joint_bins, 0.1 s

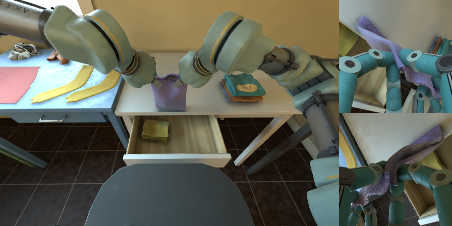R joints 89 26 -63 130 109 -129 -55, 488 -43 1024, 64 24 -73, -71 -17 -68, 5, tips 0 -14 146, 7 5 143, -7 6 143. L joints 125 32 -107 131 91 -76 -65, 488 56 1026, 64 -25 -73, 71 -17 68, 3, tips 0 13 145, 6 -5 143, -5 -6 142. Torso joints 260. Base. Head 0 49. Camera 104 0 1293, 66 0 -75, 0 -100 0

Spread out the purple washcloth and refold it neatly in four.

133 128 128 126 135 130 129 0 128 128 128 128 128 128 128 128 128 131 128 129 127 135 129 124 0 128 128 128 128 128 128 128 128 128 128 128 128 128 128 128
